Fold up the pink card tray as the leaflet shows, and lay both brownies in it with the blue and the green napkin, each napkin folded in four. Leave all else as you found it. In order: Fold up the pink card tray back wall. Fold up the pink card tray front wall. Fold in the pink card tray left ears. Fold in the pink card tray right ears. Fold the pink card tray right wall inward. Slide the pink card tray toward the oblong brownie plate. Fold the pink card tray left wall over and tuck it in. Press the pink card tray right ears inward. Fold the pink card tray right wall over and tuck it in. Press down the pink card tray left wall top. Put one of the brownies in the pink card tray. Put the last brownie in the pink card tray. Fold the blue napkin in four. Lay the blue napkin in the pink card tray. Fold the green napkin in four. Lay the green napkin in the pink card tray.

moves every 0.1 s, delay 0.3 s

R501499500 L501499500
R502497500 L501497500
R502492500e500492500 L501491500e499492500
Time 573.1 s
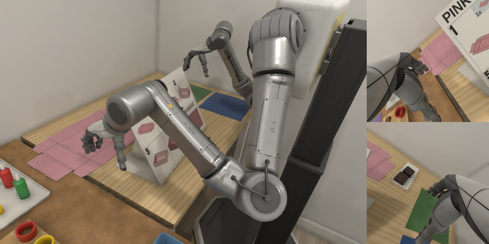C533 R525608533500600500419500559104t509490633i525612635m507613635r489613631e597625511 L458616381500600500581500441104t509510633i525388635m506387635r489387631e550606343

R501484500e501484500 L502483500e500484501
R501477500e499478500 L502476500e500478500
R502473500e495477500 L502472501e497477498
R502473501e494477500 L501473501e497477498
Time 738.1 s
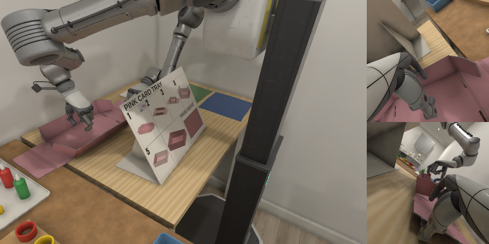C533 R452652503473585454457447427029t514519622i517582624m507547580r489543571e516550568 L411639444493600503409493542029t515481622i516418624m506453581r489457571e423540388

L488513503t499505504i500496504
L497517500t500502502i500499501
L501519499t499504504i500496504
L502517499t498508506i500497506
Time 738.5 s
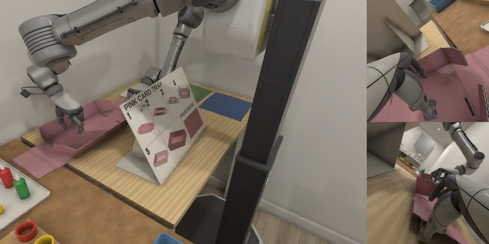C533 R452652503473585454457447427030t514518623i517582624m507547580r489543571e516550569 L402644446501600501407500537036t513486626i516414627m506453580r489457571e424545401

L502512500t498507505i500494506
L501508500t499506502i500490503
L501506500
L502505500t499504500e502502512
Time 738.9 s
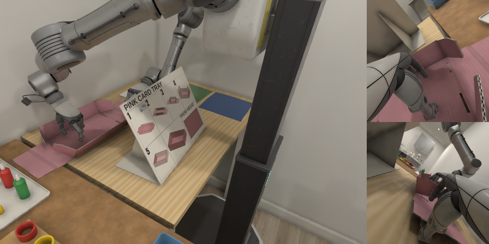C533 R452652503473585454457447427030t514518623i517582624m507547580r489543571e516550569 L402652446500600500407500537047t512493633i516408634m506453581r489457571e426551407

Rt500501499 Le501501510
hold
hold
Li500497500
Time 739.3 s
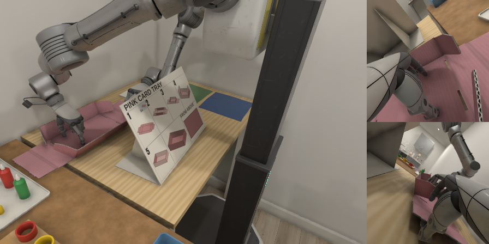C533 R452652503473585454457447427030t514518623i517582624m507547580r489543571e516550568 L401654446500600500407500538055t511498634i516400636m506453581r489457571e427552410

R500498499500501500500i500501500
R496495500500502500500 Li501497499
R491492501501503500500
R487488499t500500501 Li501497499
R486485496 Li500497500
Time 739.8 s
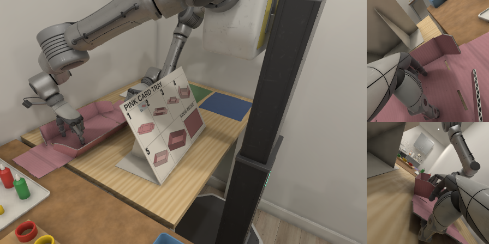C533 R452651503473585454456447427030t514519622i517583624m507547580r489543571e516550568 L401654446501600500407501538056t510499634i516400636m506453581r489457571e427552410

R485484495 L502502499500500500500
R485484495t500500501i500501501 Li500496500
R487488493
R488491491t500500501i500501501 Li501500500
